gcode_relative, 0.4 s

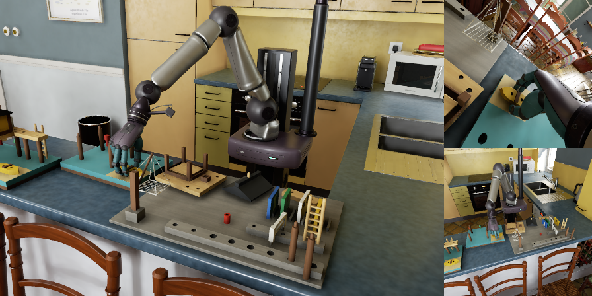R 539 -244 43, 0 -1 -100, 100 -4 0, 39, tips 14 20 125, 24 73 125, 6 74 126, -10 42 59, -22 41 54. Base. Camera 1315 393 496, -85 -37 -36, -41 91 3

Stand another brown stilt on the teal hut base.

G91 G1 X0.3 Y0.3 Z5.0 A0.0 B0.0 C0.0 S38.9
M100 (ring) 0.1 -0.6 3.0
M100 (little) -0.2 -0.2 2.6
